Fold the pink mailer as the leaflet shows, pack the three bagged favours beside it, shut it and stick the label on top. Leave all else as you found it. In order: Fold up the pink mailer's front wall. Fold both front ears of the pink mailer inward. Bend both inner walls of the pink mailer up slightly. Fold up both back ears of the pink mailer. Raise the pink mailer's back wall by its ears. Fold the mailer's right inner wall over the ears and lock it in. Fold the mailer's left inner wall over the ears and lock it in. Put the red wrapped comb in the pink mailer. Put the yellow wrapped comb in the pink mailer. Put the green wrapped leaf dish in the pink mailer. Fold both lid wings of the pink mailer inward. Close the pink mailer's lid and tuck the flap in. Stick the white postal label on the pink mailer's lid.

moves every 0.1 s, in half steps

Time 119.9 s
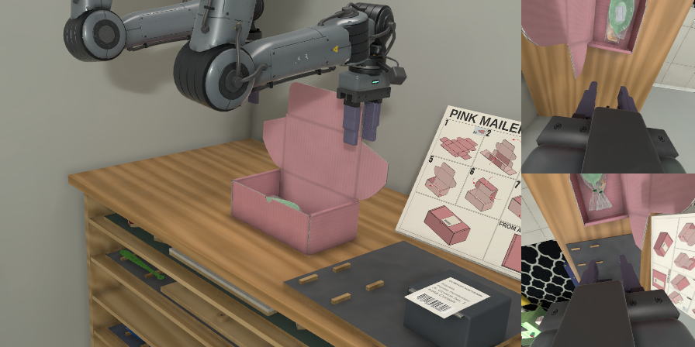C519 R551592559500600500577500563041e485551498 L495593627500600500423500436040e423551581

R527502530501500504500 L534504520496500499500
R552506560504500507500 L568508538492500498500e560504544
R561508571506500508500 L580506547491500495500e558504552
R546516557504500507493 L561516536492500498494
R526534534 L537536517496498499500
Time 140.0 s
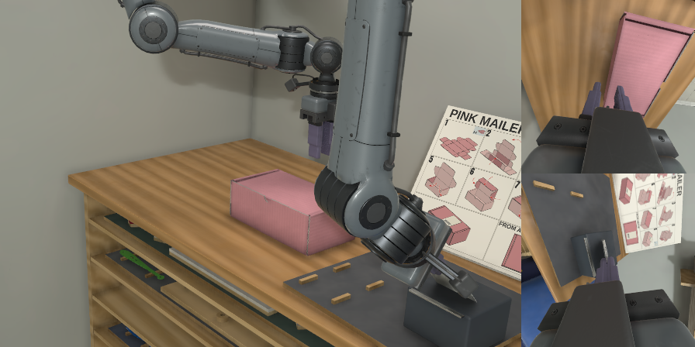C519 R569612475547555569545418535000e534499434 L538615606500600500423500436027e448548602

R483456539
R473476567
R465492590
R459500603500498500500
R458502607
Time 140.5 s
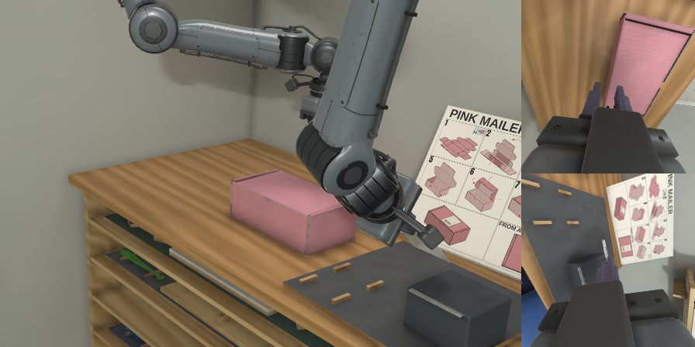C519 R562606492547555569545418535000e538495434 L538615606500600500423500436027e448548602

R458500605e493530509
R458500605
R460500605500498500500
R458500605
R458500605
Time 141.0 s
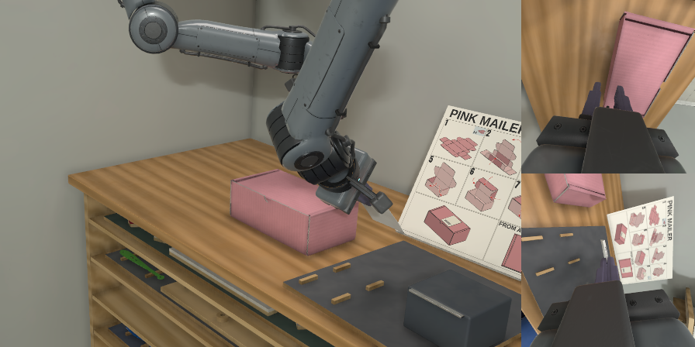C519 R550606521546556569545418536000e532506437 L538615606500600500423500436027e448548602

R460500605502498501500
R460500605
R459500603500498500500
R458500605
R460500605
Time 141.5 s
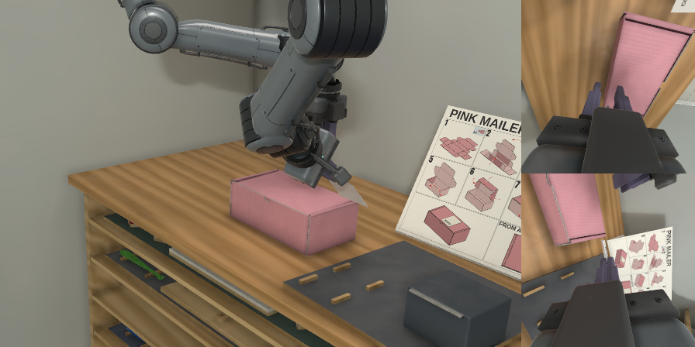C519 R537607553545555570544418536000e521524446 L538615606500600500423500436027e448548602

R460500605
R459500603500498500500
R458500607
R457500610
R465508596499498502500
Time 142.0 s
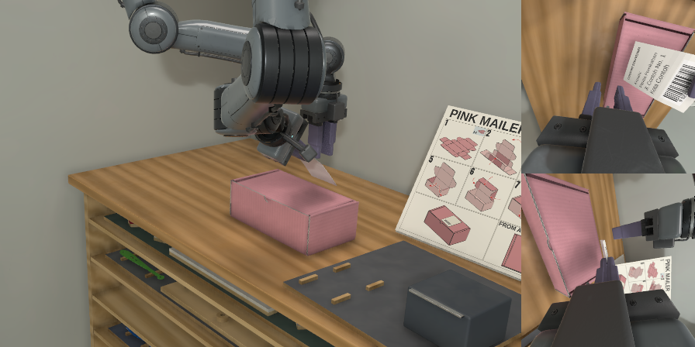C519 R526607583545555570544418536000e507542465 L538615606500600500423500436027e448548602

R483518570
R496518538
R498510514
hold
hold
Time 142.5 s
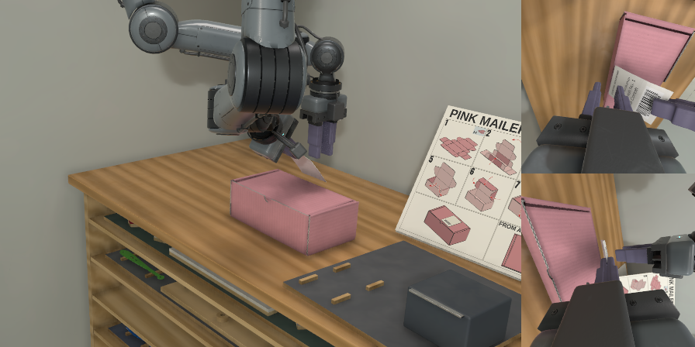C519 R523610593544556570544418537000e504546474 L538615606500600500423500436027e448548602

hold
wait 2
R501500498
hold
hold
R498502499
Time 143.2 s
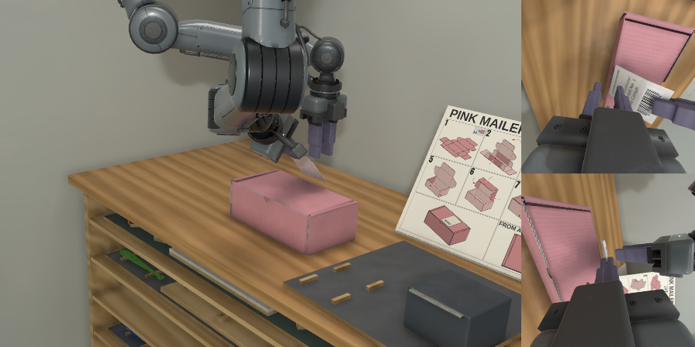C519 R523610593544556570544418537000e504546474 L538615606500600500423500436027e448548602

R493514494
R489526489 L497502497
R480536482 L478518481
R474542480 L460536466
R476546481 L451542459
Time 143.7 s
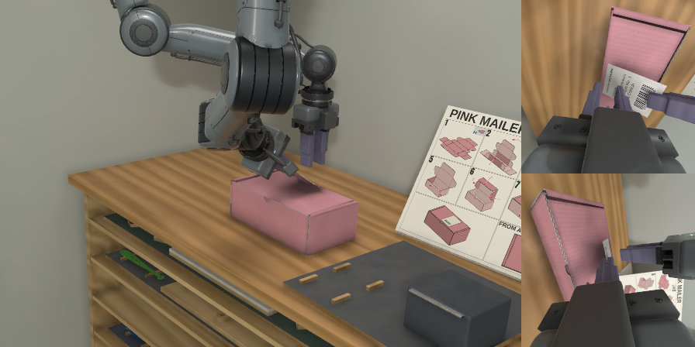C519 R518619589544556571544418537000e502546474 L532620601500600500423500436027e444550602

R485542487 L458542465
R491534493 L475544478
R495528496 L488546490
R499520498 L497542497501500498500
R500512500 L500534500
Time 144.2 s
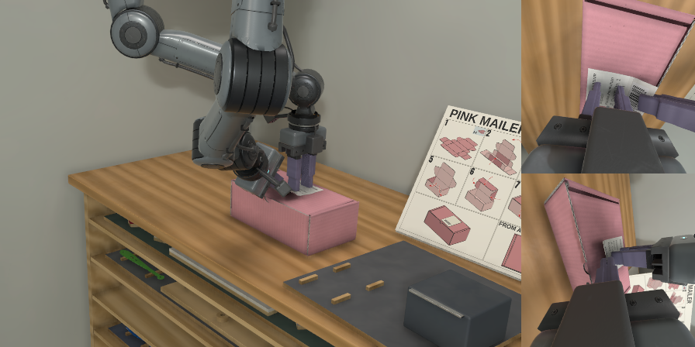C519 R516627587544556570544418537000e499547477 L527631596501600500423501436028e440551602

R500504500 L499524502502500499500
R499496502501500498513
R500494500
R500492500
hold
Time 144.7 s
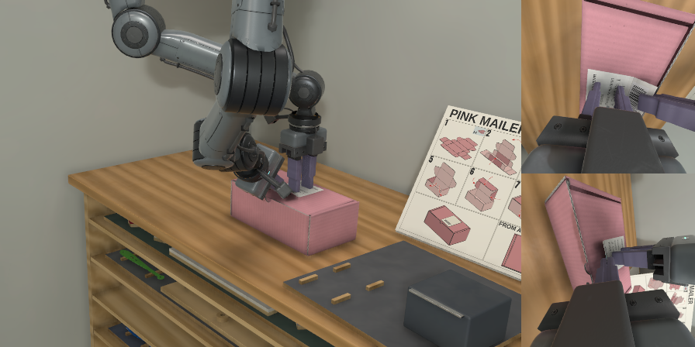C519 R517628587544556570544419537000e499548477 L527631596500600500423500436028e441550602

hold
R495498496500500500500
R495498495 L498516499
R491496489e502498492 L496498499500500500500
R477492479e498494485 L489480495
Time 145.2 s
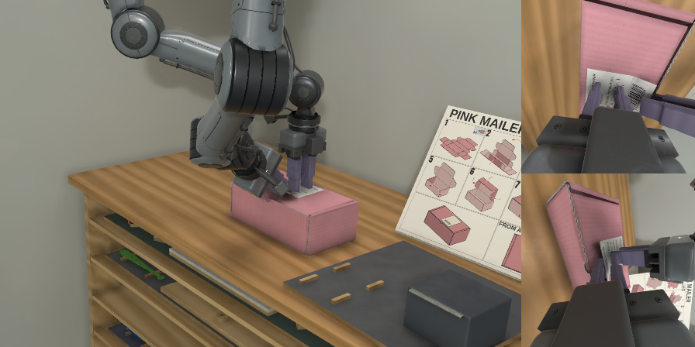C519 R515626586544556570544418537013e499547476 L527630596500600500423500436027e440551602

R460486466 L476472481500500500500
R447482458500500500538 L466484472
R443474453 L468504472
R443464453500500500540 L480518484
R443458453501500498540 L492528492
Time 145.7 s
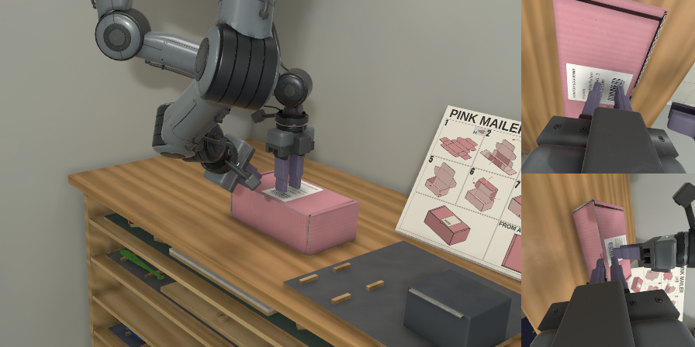C519 R500618574544556570544418537019e494542466 L520630590500600500423500436027e433552601

R444458455501500498540 L498532499
R466474474502500501540 L499520502
R492492492502502501540
R504500501500502500540 L500516500504500495500
R500500500500500500527 L498516499510500488500
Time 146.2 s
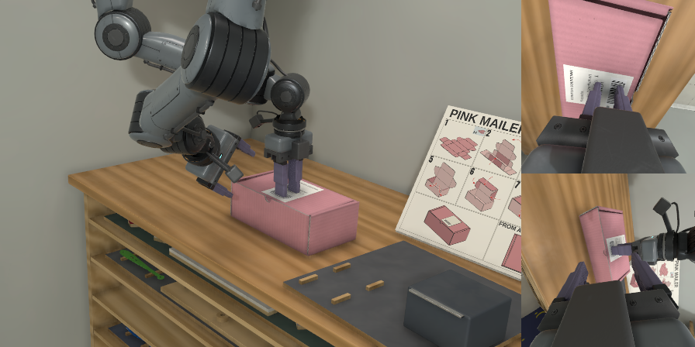C519 R494614569544555570544418536082e491539461 L520632590503600502423503436026e433552602

R500500500 L498516499507500491500
L498512499501500498506
L498480499497500503500
L498444501496500505514
L494422507494500507500
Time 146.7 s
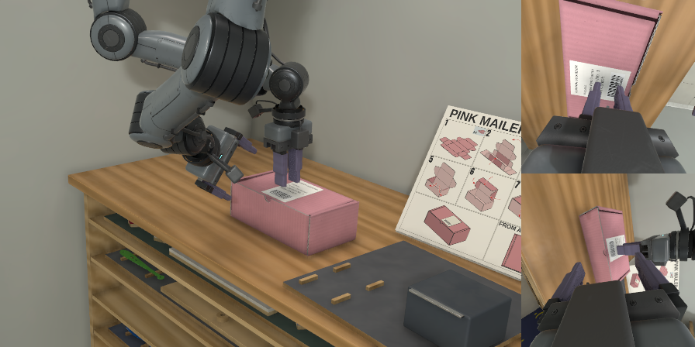C519 R494614569544555571544418536094e491539461 L520623591503600502423504436027e430552603

L483424516493500509532
L462442533
L445458549499500502540
L433468560500500500540
L431472562500500500540
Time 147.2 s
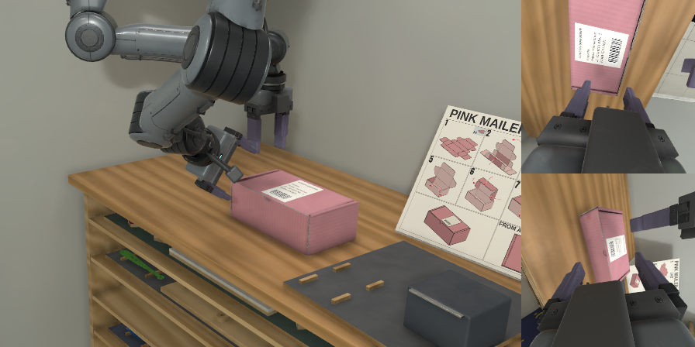C519 R494614569544555571544418536094e491539461 L506610602501600499423500436069e418553597

L428474563501500502532
L433474560e443492482
L458484538e463494490
L486496513500500500500
hold
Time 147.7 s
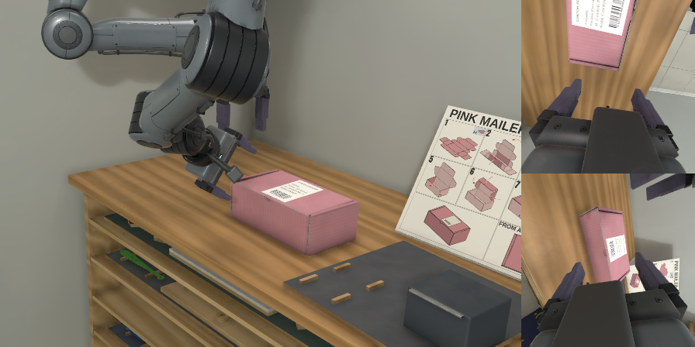C519 R494614569544555571544418536094e491539461 L495605612500600499423500436093e407551593

hold
hold
hold
hold
hold
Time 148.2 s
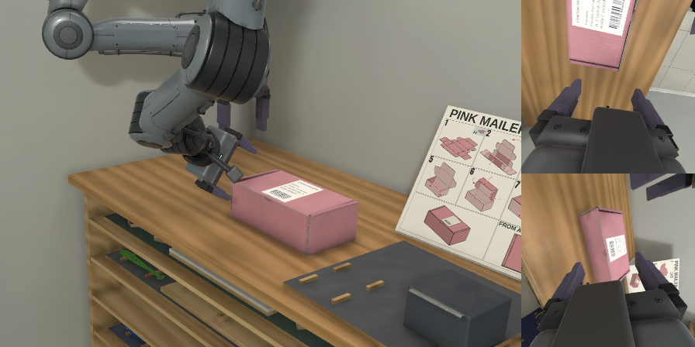C519 R494614569544555571544418536094e491539461 L495605612500600500423500436093e407551593

hold
hold
hold
hold
hold
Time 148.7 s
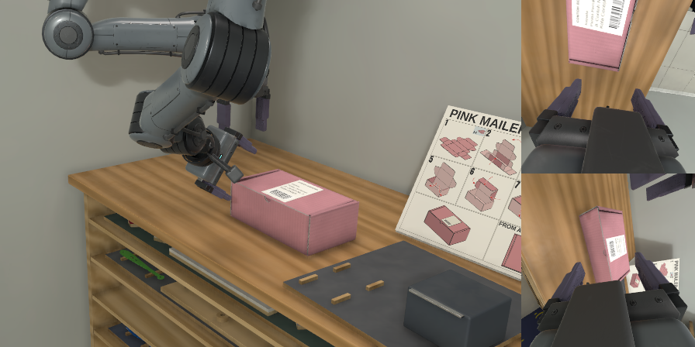C519 R494614569544555571544418536094e491539461 L495605612500600500423500436093e407551593

done
